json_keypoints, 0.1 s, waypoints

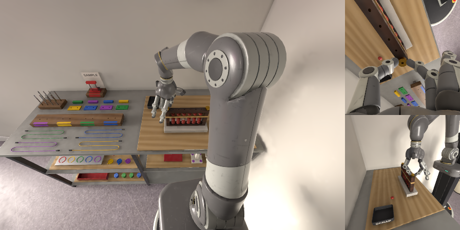R 561 89 215, -1 0 -100, -76 65 1, 19, tips 0 -22 175, 30 107 171, 0 20 177, -30 95 176. Base. Camera 17 145 773, 65 -10 -76, -15 -99 0
{"arm": {"points": [562.3, 88.8, 335.5, 575.7, 76.5, 215.3, 546.2, 102.0, 215.7], "thumb": [0.0, -22.2, 175.2], "index": [30.3, 107.0, 171.0], "middle": [0.0, 20.2, 177.1], "ring": [-30.3, 94.7, 176.4]}, "base": [0.0, 0.0, 0.000]}

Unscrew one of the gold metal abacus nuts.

{"arm": {"points": [562.8, 88.5, 335.3, 581.7, 79.3, 215.1, 540.9, 97.8, 215.6], "thumb": [0.0, -25.6, 175.3], "index": [30.3, 108.2, 170.4], "middle": [0.0, 24.0, 177.5], "ring": [-30.3, 95.4, 176.4]}, "base": [-0.1, 0.0, 0.000]}
